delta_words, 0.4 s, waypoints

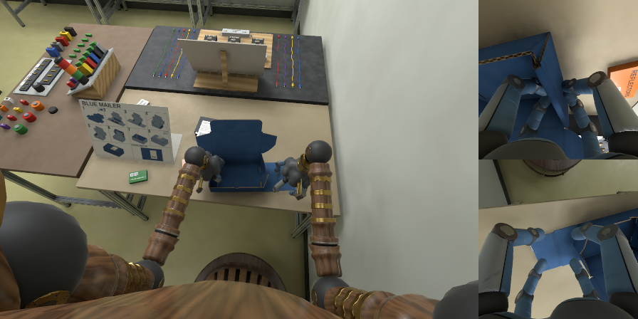R 201 897 396, -20 98 5, -54 -15 83, 74, tips 0 -47 178, 47 0 179, 0 47 179, -47 0 179. L -130 979 497, 10 95 28, -83 24 -51, 20, tips 0 19 172, 22 -12 169, 7 -20 173, -13 11 170. Base. Camera 1019, 0 87 50, 100 0 0

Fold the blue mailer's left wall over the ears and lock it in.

R left 18 up 4 away 13 ccw 2 tipleft 7 open 1t500500500i500500500m500500500r500500500 L right 1 down 2 tipaway 0 close 15t500483489i481511488m494531477r524488483 B500500500
